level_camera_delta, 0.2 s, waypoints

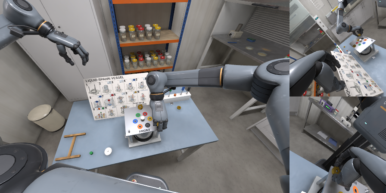R 77 471 238, 0 100 -6, 10 -6 -99, 20, tips 16 28 123, 25 64 124, 6 63 124, -13 42 57. L -330 260 461, 0 100 0, -99 0 -16, 40, tips 16 -18 123, 26 -75 125, 6 -75 125, -13 -40 67. Base. Head 10 48. Camera 671, 0 74 67, 100 0 0

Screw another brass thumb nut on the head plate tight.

R500499497500555500486t505531487i499484494m500486494r500499501 L500499499500500500501t500501500i500500500m500500500r500500500 B500500500
